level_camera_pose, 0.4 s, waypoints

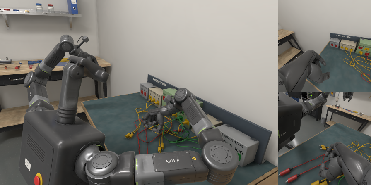R 60 453 706, -30 91 -29, -72 -1 70, 14, tips 18 27 107, 17 67 108, 7 44 74, -10 40 66, -22 39 59. L -245 259 1027, 46 88 -13, -27 -1 -96, 14, tips 15 -26 125, 15 -67 125, 6 -43 74, -10 -40 66, -21 -39 60. Base. Camera 531, 1 35 94, 100 -2 0
R515613426470591471428499570014t500500500i500500500m500500500r500500500l500500500 L439565507546588487473499404014t500500500i500500500m500500500r500500500l500500500 B500500500

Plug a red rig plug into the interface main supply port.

R513619415492592462402500519014t499500500i499500499 Li500499500l500500499
